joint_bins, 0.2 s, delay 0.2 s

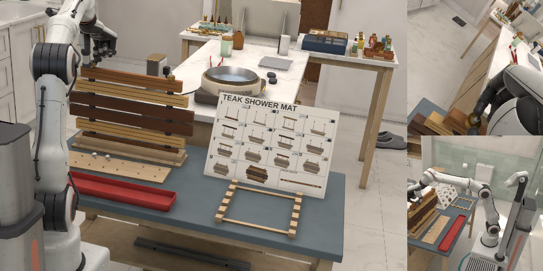R joints -20 16 67 -34 73 2, 697 207 312, 0 0 -100, 100 0 0, 9, tips 23 44 155, 26 86 156, 9 63 99, -14 59 88, -30 58 80. Torso joints 284. Base. Camera -880 -625 856, 88 23 -41, 28 -96 7

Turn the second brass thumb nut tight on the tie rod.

128 128 128 128 128 128 33 127 125 128 128 131 128 128 128 128 128 128 128 128 128 128 128 128 128 128
